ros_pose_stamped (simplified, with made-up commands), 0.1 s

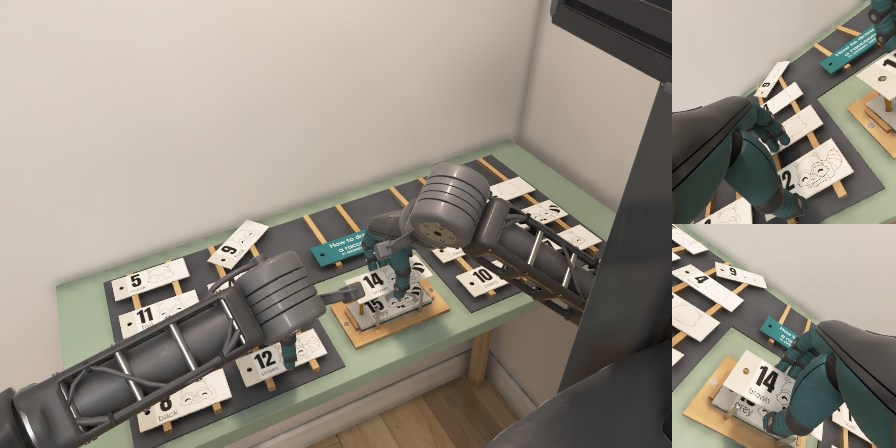R 513 -23 893, 0 2 -100, 99 11 0, 48, tips 15 16 125, 24 79 126, 7 79 125, -10 40 64. L 475 153 873, 2 1 -100, -99 -14 -2, 62, tips 15 -8 125, 24 -85 126, 7 -85 126, -10 -40 66. Base. Camera -22 193 1469, 75 -20 -63, -31 -95 -6
right_pose: {position: {x: 0.5131, y: -0.0235, z: 0.8928}, orientation: {x: -0.667, y: -0.745, z: -0.009, w: 0.008}}
right_gripper: {position: 0.0478}
right_thumb: {thumb_x: 0.0151, thumb_y: 0.0157, thumb_z: 0.1246}
right_index: {index_x: 0.0239, index_y: 0.0786, index_z: 0.1257}
right_middle: {middle_x: 0.0065, middle_y: 0.0786, middle_z: 0.1251}
right_ring: {ring_x: -0.0099, ring_y: 0.0400, ring_z: 0.0637}
left_pose: {position: {x: 0.4746, y: 0.1528, z: 0.8725}, orientation: {x: -0.753, y: 0.657, z: -0.007, w: 0.010}}
left_gripper: {position: 0.0617}
left_thumb: {thumb_x: 0.0149, thumb_y: -0.0083, thumb_z: 0.1249}
left_index: {index_x: 0.0240, index_y: -0.0851, index_z: 0.1256}
left_middle: {middle_x: 0.0066, middle_y: -0.0851, middle_z: 0.1255}
left_ring: {ring_x: -0.0097, ring_y: -0.0402, ring_z: 0.0657}
base: {forward: 0.0000, left: 0.0000, turn_left: 0.000}

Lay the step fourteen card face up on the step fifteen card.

right_pose: {position: {x: 0.5130, y: -0.0234, z: 0.8878}, orientation: {x: -0.666, y: -0.746, z: -0.010, w: 0.011}}
right_gripper: {position: 0.0443}
right_thumb: {thumb_x: 0.0151, thumb_y: 0.0181, thumb_z: 0.1245}
right_index: {index_x: 0.0238, index_y: 0.0775, index_z: 0.1256}
right_middle: {middle_x: 0.0065, middle_y: 0.0771, middle_z: 0.1248}
right_ring: {ring_x: -0.0099, ring_y: 0.0400, ring_z: 0.0636}
left_pose: {position: {x: 0.4745, y: 0.1529, z: 0.8727}, orientation: {x: -0.754, y: 0.657, z: -0.006, w: 0.010}}
left_gripper: {position: 0.0623}
left_thumb: {thumb_x: 0.0149, thumb_y: -0.0078, thumb_z: 0.1249}
left_index: {index_x: 0.0240, index_y: -0.0853, index_z: 0.1257}
left_middle: {middle_x: 0.0066, middle_y: -0.0854, middle_z: 0.1256}
left_ring: {ring_x: -0.0097, ring_y: -0.0402, ring_z: 0.0654}
